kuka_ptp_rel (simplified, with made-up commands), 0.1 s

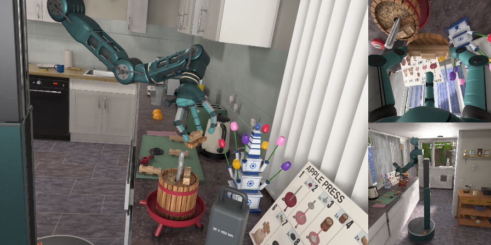R joints 39 51 66 -37 -112 -60, 505 -435 1147, 32 -33 -89, 93 28 23, 74, tips 0 -54 152, 42 24 152, -30 17 151. Torso joints 836. Base. Camera 167 -1250 1452, 31 90 -30, 95 -29 12

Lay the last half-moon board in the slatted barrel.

PTP_REL {A1 2.77, A2 -1.41, A3 4.69, A4 1.16, A5 0.89, A6 -6.92}
GRIP(55.2)
